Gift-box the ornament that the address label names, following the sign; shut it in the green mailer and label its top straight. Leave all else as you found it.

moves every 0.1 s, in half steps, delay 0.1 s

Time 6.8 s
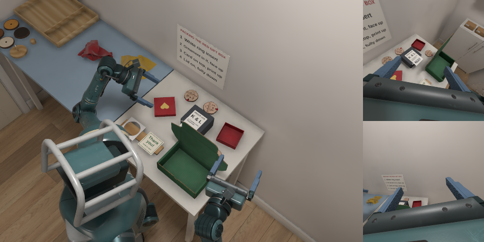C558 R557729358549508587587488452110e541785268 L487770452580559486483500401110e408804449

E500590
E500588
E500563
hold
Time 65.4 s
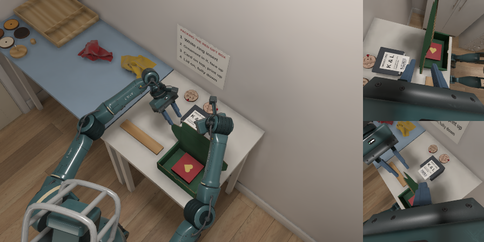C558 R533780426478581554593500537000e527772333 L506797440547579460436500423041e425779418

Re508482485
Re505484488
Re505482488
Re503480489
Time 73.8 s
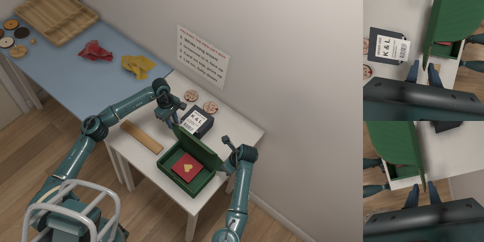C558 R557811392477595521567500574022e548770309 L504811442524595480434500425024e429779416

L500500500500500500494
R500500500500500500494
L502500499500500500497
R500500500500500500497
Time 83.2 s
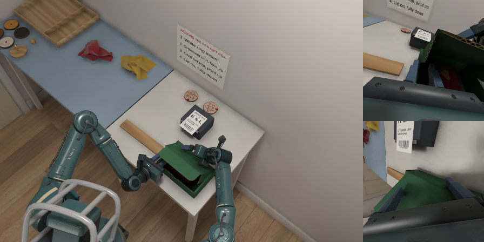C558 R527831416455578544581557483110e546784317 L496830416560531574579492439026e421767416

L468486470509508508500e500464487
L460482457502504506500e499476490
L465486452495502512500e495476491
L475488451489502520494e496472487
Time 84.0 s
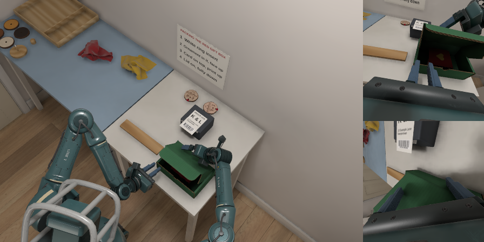C558 R527831416455578544581557483110e546785317 L487824397555548568575505435020e423753409

L532446447478508531495e490464480
L549438475476514526500e470478498
L568436505475522514497e461498516
L580448523478528504500e467516524
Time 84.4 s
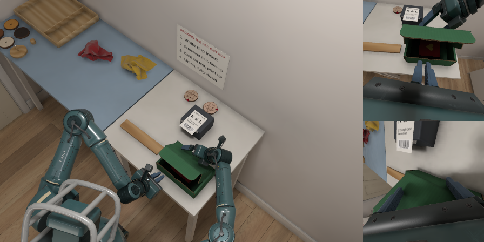C558 R527831416455578544581557483110e546784317 L494813385546569556570511429009e422745404

L577464521484526496497
L560480507490520493500
L534492501494510495500
hold
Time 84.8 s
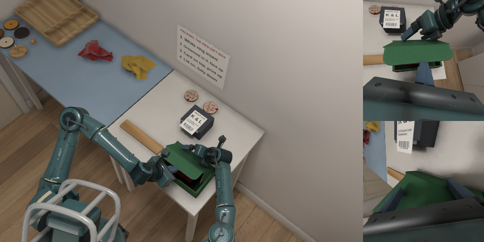C558 R527831416455577544581557483110e546784317 L509804388554574539557501418000e419748408

hold
hold
hold
L520504498501492498500
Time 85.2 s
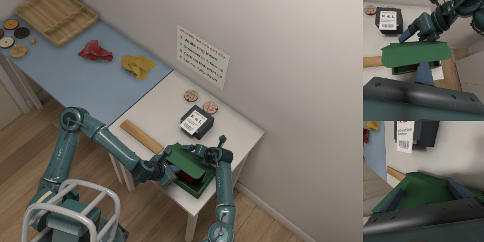C558 R528831416454578543581557483110e546784317 L510803388555575537556500417000e419749408

L531506493501484498500
L528520488502486499500
L513538486500492500500
L500548487499496498500
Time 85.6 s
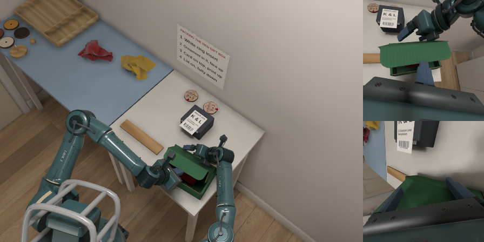C558 R528830415454578543581557484110e545784317 L513806385552575542563500422000e427749405

L492546488
L490542486
L488538489
L494536495e512508499
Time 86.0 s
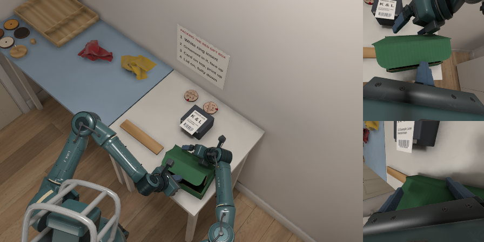C558 R527831416455578544581556483110e546784317 L512814382552574542563500423000e429751405

R500500500500500500500 L498534501e510508499
R499502498502496499500 L501534504
R497502497503490497500 L506534507
R496502495503488497500 L510530512
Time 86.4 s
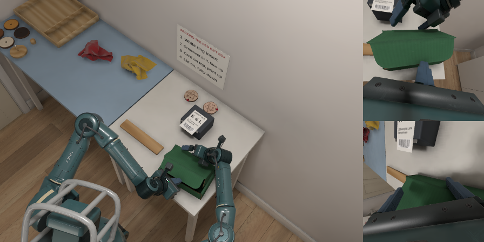C558 R527831415454578544582556486110e546785317 L511820382552574543563500423000e431753405

R494502493503488497500 L513526517
R494504493503488497500 L514524521
R494504493503488497500 L517522522
R494504493501488498500 L519518522
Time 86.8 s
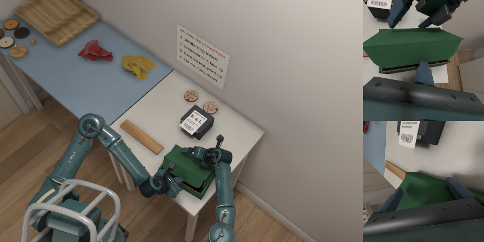C558 R526831414453578542584554495110e546785317 L514825385552574543563500423000e433756406

R494504493502488499500 L519514522
L513508515
hold
hold
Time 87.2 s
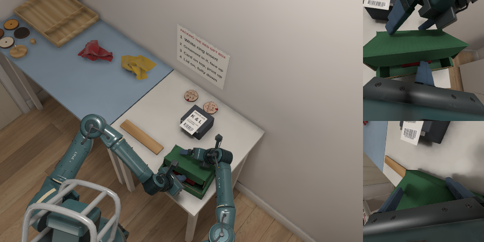C558 R526832413452578540585552501110e546786317 L516828389552574543563500423000e433759407

hold
R498504499510500493500e511490482 L502502501
R498506499521500488500 L500504500
R497506497528502483500 L499508498500498500500
R499508496528502483500 L499512496500496500500
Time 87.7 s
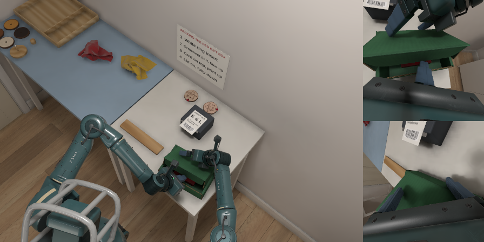C558 R525832413455577546587548505110e548785313 L516828388552574543563500423000e433759407

R499510496528500481500 L498512494499494498500
R499514496527498480500 L496510495499494498500
R497516497527498480500 L496510495500494500500e510496493
R496518495527498480500 L496508493
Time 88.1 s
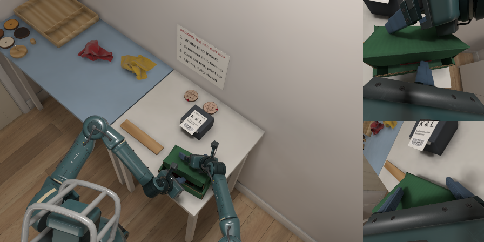C558 R526832413464570562592536512110e553784305 L515831387551574544566499425000e435761407

R498518494524496481500 L495500489502498499500
R496520495520496482500 L492494486
R499520496518498482500 L488486481
R499520496518498482500 L487482477
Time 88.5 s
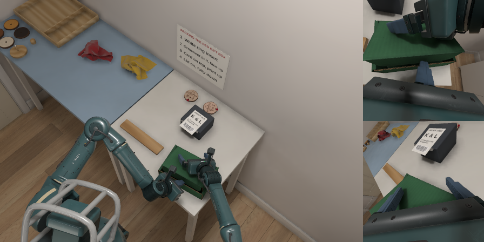C558 R526832413471560575596523518110e555784300 L514832385550574545567500426000e437760405

R502512499518500484500 L487484477
R500510500516500485500 L489488482
R500512500514498485500 L495492491
R500512500513498488500e505524494 L499498496
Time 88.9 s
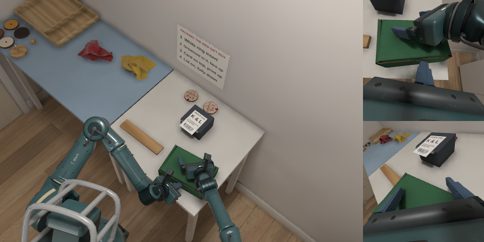C558 R525834413477552582597512520110e555781299 L511829380550574545567500426000e437758404

R500510500512500490500e507540490
R502510501510500491500e507542488
R504510501
R504512499501500496500
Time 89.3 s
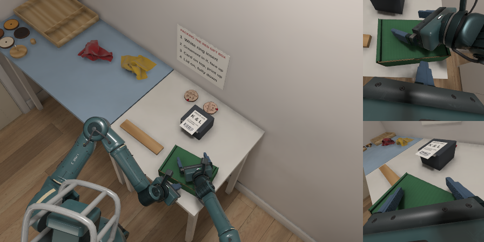C558 R525834413479544587598504522110e557788296 L511829379550574545567500426000e437758404

hold
hold
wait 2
R504512501
hold
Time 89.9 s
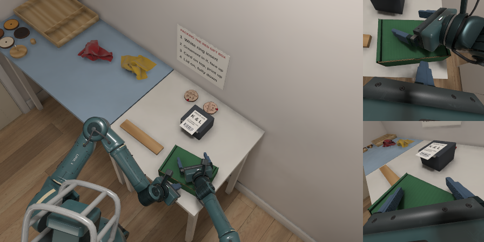C558 R525834413479544587598504522110e557788296 L511828380550574545567500426000e437758404

hold
hold
R500496500
R496480501496500495494
R496470501493498490500 L501500502
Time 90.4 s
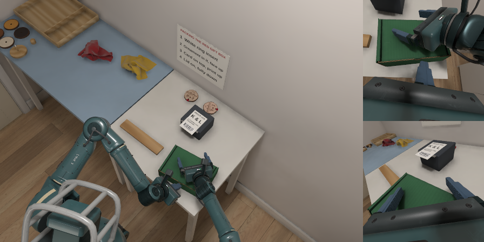C558 R525833413479545587598503522110e557788296 L511829380550574545567500426000e437758404

R499470496485496486494 L499498502501500502540
R509476487480496481500e475398516 L490494507506506507540
R520476482474494476494e482426503 L481490514514514511540
R528478473474488476500e497468488 L481486528520522517540
